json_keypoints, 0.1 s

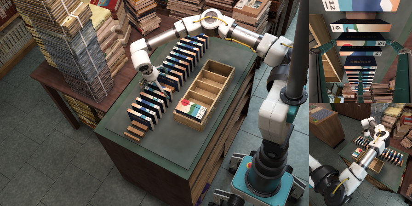R 654 -58 114, 0 -29 -96, 87 -48 15, 162, tips 0 -87 199, 77 46 199, -74 42 200. Base. Camera -18 717 1397, 40 -42 -81, -84 -52 -15
{"arm": {"points": [653.5, -22.4, 229.1, 574.8, -14.4, 101.1, 732.2, -101.0, 127.7], "thumb": [0.0, -87.3, 199.4], "index": [76.8, 45.8, 198.9], "middle": [-73.6, 42.3, 199.9]}, "base": [0.0, 0.0, 0.000]}

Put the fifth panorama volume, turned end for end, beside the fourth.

{"arm": {"points": [653.6, -22.4, 229.3, 577.4, -15.8, 101.8, 729.7, -99.6, 127.5], "thumb": [0.0, -85.3, 201.4], "index": [69.8, 39.8, 201.9], "middle": [-69.6, 40.3, 201.9]}, "base": [0.0, -0.1, 0.000]}
